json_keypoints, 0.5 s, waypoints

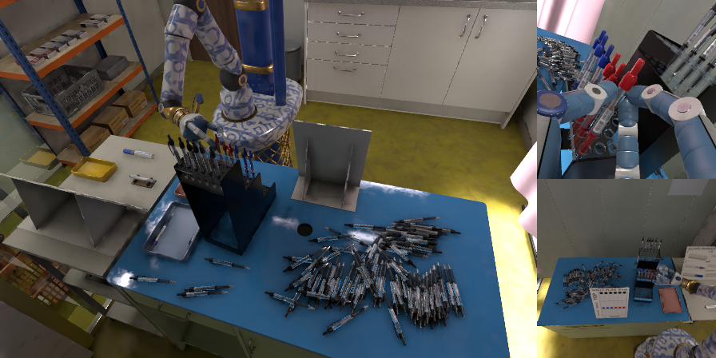R 506 191 288, 42 91 0, 91 -42 2, 7, tips 0 -18 146, 7 6 147, -6 5 147. Base. Camera 1039 642 858, -60 -33 -73, -41 91 -7
{"arm": {"points": [455.8, 81.5, 288.6, 493.6, 196.2, 288.1, 517.9, 185.1, 288.6], "thumb": [0.0, -17.7, 146.4], "index": [6.9, 5.5, 147.2], "middle": [-5.6, 5.0, 146.7]}, "base": [0.0, 0.0, 0.000]}

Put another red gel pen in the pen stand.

{"arm": {"points": [456.9, 81.0, 270.8, 497.8, 194.3, 270.2, 516.0, 185.9, 270.6], "thumb": [0.0, -11.4, 144.0], "index": [-0.9, -1.0, 142.3], "middle": [0.0, 0.2, 142.4]}, "base": [0.0, -0.1, 0.000]}
